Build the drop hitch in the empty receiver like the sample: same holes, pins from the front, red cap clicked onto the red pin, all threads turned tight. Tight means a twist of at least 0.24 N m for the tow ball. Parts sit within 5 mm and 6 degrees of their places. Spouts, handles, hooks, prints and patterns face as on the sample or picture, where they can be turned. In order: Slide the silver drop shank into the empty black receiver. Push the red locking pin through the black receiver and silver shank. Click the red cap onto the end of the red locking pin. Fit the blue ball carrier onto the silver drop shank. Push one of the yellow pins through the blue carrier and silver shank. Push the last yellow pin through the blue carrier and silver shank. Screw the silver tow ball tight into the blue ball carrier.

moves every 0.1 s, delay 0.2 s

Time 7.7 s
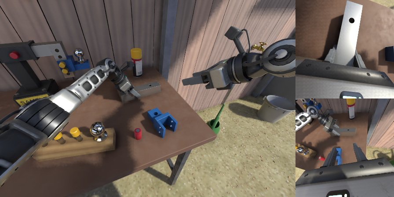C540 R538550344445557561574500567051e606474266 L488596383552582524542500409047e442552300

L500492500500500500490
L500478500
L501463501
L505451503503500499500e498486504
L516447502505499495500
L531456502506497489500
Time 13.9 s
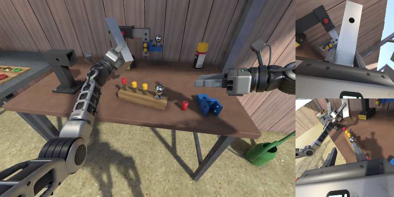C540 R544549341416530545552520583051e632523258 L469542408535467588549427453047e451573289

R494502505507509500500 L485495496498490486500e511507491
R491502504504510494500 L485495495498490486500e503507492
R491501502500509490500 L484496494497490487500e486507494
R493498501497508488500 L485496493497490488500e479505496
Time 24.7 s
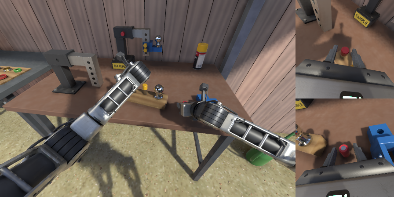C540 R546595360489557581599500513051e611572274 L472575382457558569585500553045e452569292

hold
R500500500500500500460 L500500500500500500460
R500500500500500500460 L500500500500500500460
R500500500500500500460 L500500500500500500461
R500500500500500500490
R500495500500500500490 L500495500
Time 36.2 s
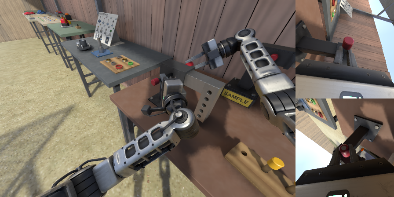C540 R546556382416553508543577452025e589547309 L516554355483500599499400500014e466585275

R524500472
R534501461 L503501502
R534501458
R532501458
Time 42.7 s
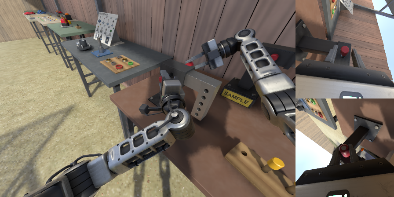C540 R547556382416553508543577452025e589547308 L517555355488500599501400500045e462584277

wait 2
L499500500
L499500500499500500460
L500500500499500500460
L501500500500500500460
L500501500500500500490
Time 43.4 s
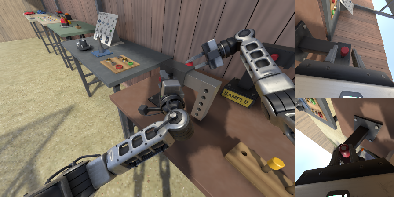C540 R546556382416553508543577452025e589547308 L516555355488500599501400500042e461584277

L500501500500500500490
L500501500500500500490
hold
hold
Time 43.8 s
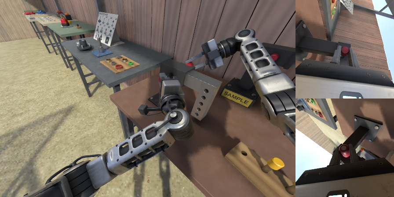C540 R546556382416553508543577452025e589547308 L516555355488500599500400500023e461584277

hold
hold
L505501504
L509501508
L512501511
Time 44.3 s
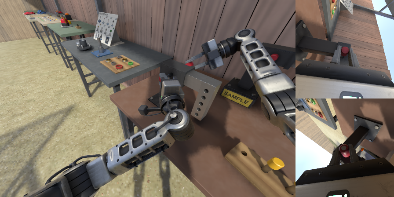C540 R546556382416553508543577452025e589547308 L516555355488499599500400499023e461584277

L512501511
L511501510
L511501510
L510501509
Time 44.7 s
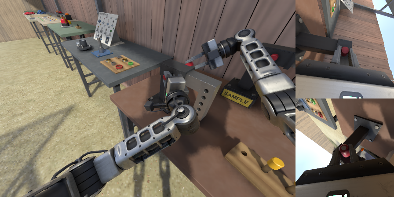C540 R546556382416553508543577452025e590547308 L521554359488499599501400500023e465582279

L507501507
L505502505
hold
hold
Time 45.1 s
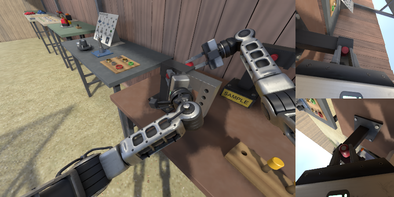C540 R547556382416553508543577453025e590547309 L524554362487500599501400500023e469580280

R497502499500500500500
R493502496
R492502494 L505502505
R494502494500500500500
R497501497
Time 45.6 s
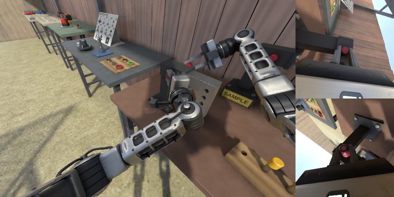C540 R545556381416553509544577453025e590549308 L524554362486500599501400500023e469579280

hold
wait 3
R502502502
R503502503
hold
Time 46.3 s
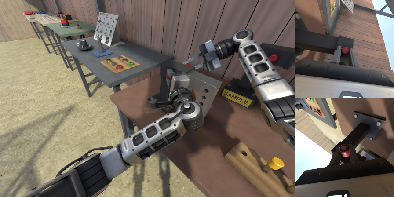C540 R543556379416553509544577453025e591551307 L524554362486500599501400500023e469579280

hold
R501502501
hold
R499502499
R496502496 L507501505
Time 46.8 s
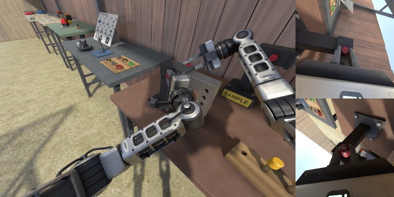C540 R543556380416553509544577453025e591551307 L524554362486500599501400500023e469579280

R493502493 L509501505500503500500
R491502492499497501500 L512500506500505500500
R491502492498496501500 L515500508500506500500
R489502491498494501500 L519499509500507501500
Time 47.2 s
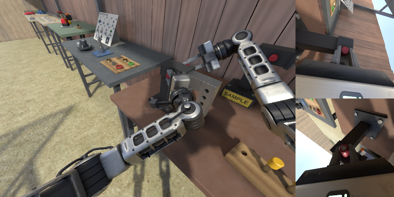C540 R541556377416553509543577453025e592553306 L524554362486500599501400500023e470579280

R487502490498494501500 L520499509
L520499509
R502501501500500501500 L502501501500500500500
hold
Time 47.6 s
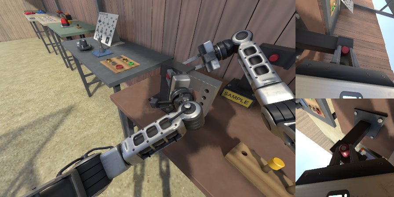C540 R541556377416553508544576452025e592553305 L524554362486500599501400500023e470579280

hold
hold
hold
R501501501499500500500 L507500504499503500500
R500502500 L510500506499505500500
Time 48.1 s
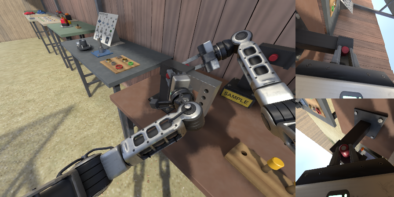C540 R541556377415553508543577453025e591554305 L524554361486499599501400500023e470579280

R502502502500501499500 L509500505500504500500
R504502505 L506500504
R505502505 L506500504499503500500
hold
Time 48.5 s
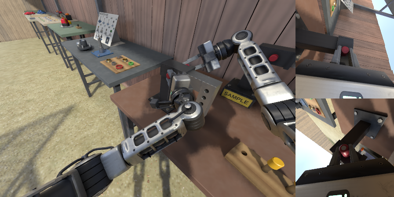C540 R541556377416553508544576453025e592553306 L524554362486500599500400500023e470579280

hold
R505502505501502500521 L506500504500503500522
hold
hold
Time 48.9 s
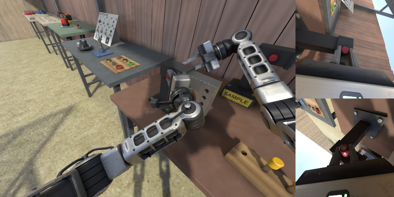C540 R541556377416553508544576452025e591553306 L524554362486500599500400500023e470579280

hold
R504498500 L507492501
R518490498500500499500 L508492484501504499500
R532481496500500497500 L509492465500505497500
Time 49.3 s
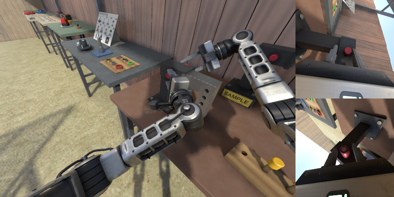C540 R542556378416553509543576452046e591553306 L524557361487502599500400502043e469580279

R534481496501501492500 L503500467497507494500
R528488498501502487500 L498503480495510490500
R522494499501501484500 L495503489494511487500
R522496498502501483500 L497501491494512487500
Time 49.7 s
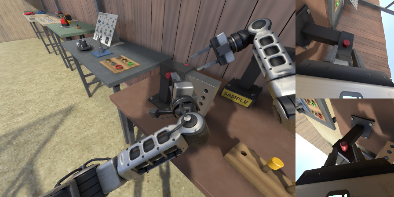C540 R554550377421560511549573453046e595548305 L526555350496504600493400504045e468584275

R523498497503501483500 L498500491495512487500e482508495
R525501495503500484500 L498500491495512488500
R525503494503499484500 L498499492494512488500
R525505492503499484500 L498497492494513488500
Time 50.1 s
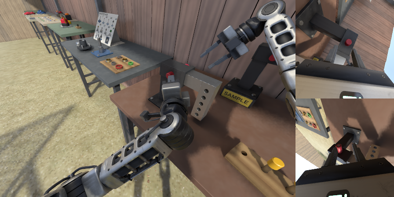C540 R564548376438577515565561454046e598541305 L525556346515512598476404515045e461589271

R527508490504498484500 L498496492494513488500
R529512487503498484500 L498495492494513489500
R532514483503497484500e524498480 L499494492494513489500
R531516482502496485500e525497477 L500492492493513489500
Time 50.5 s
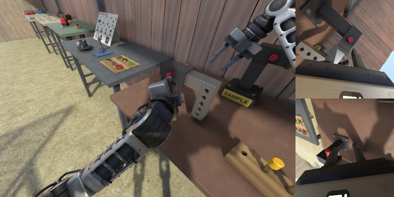C540 R575551372458589518579546459046e604540302 L524554342536516592463412529045e454591269

R520511487501498490500e516497485 L500490493493514490500
R506504496500499497500 L500488494493514491500
R500500500 L500485496493514492500
L502483497492514493500
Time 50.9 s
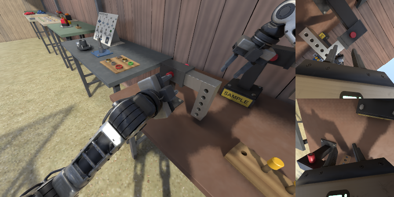C540 R586557366474594520587532463046e613539294 L524551339556517581458422546045e446590270

L503481500489514495500
L504482503489513497500
L503489502493508499500
L501496500
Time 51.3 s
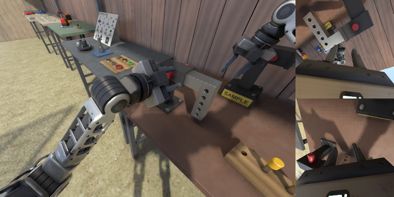C540 R586556366473594519587532463046e613539294 L525543338573521565462433564045e441585277

hold
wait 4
R499499499
hold
hold
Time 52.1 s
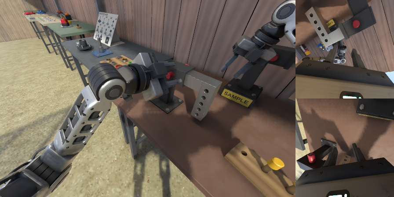C540 R586556366473594519587532463046e613539294 L525541339576523561465436568045e440581281

hold
B500500496
B500500483
B500500466
R502500499 L502500500 B500500450
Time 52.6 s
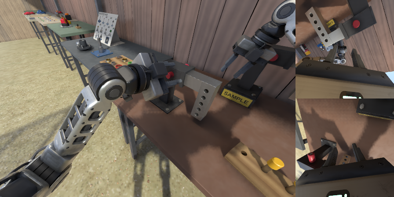C540 R585556366473594519587532463046e613539294 L525541339576523561465436568045e440581281

B500500440
B500500436
R500500500 B500500438
B500500446
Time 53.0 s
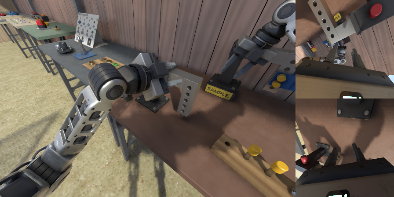C540 R586556366473594519587532463046e613539293 L525541339576523561465436568045e440581281

B500500458
B500500475
R499500501 L499500500 B497500489
R498500501 L498500500 B487500488
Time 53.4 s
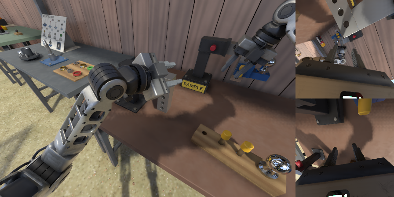C540 R586556366473594519587533463046e613539293 L525541339576523561465436568045e440581281

B471501474
L502499497 B457502460
R502498497 L502499497500500500500 B449502452
B449502452
